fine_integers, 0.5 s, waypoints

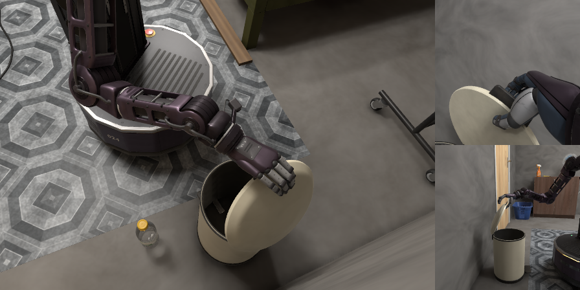R 545 -371 568, 61 -5 -79, 76 -25 60, 48, tips 12 9 104, 18 70 105, 3 70 105, -10 71 102, -23 72 92. Camera 481 -662 1137, -11 47 -87, 93 37 8
54453,-37111,56778,20850,15959,6647,4759,1239,944,10449,1766,6960,10542,342,6966,10542,-1044,7053,10233,-2265,7216,9191

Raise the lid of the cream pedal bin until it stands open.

61897,-42764,58766,22546,15927,6032,4481,1106,1220,10444,1762,6998,10541,339,6950,10539,-1048,7057,10233,-2269,7218,9190
